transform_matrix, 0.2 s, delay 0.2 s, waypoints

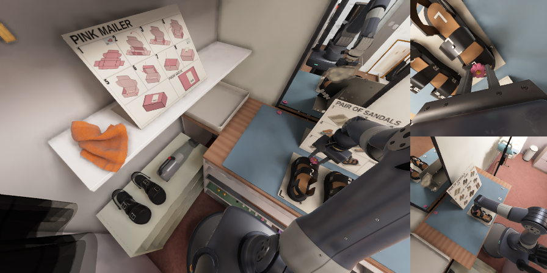R 537 -58 130, 0 0 -100, 38 92 0, 32. Base. Camera 1 195 707, 48 34 -81, 58 -82 0
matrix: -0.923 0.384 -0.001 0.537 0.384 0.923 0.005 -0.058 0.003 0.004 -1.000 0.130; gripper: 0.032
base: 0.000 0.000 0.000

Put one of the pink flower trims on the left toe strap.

matrix: -0.923 0.386 -0.002 0.536 0.386 0.923 0.002 -0.062 0.002 0.001 -1.000 0.128; gripper: 0.000
